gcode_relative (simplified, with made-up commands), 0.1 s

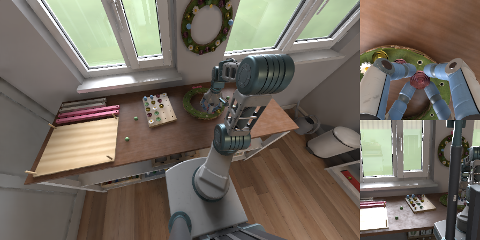R 467 -147 881, 0 0 -100, 42 91 0, 27, tips 0 -22 156, 22 0 157, 0 24 157, -24 0 156. Base. Camera 10 148 1490, 56 -12 -82, -21 -98 0

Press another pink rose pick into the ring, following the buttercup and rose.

G91 G1 X0.0 Y0.0 Z0.0 A0.0 B0.0 C0.0 S11.2
